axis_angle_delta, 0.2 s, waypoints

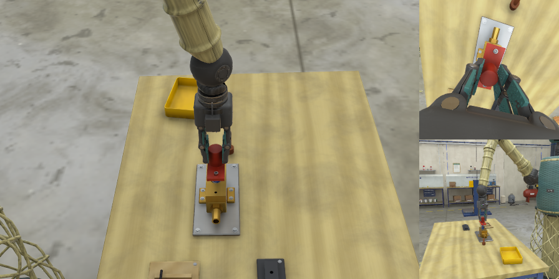R 590 -416 159, -1 0 -100, 76 -65 0, 31. Base. Camera 15 -1209 1026, 44 62 -65, 79 -61 -5

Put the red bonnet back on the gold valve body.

position: -0.1 0.1 -0.6; rotation: -0.44 -0.90 0.05 0.2; gripper: 2.0
base: 0.0 0.0 0.0
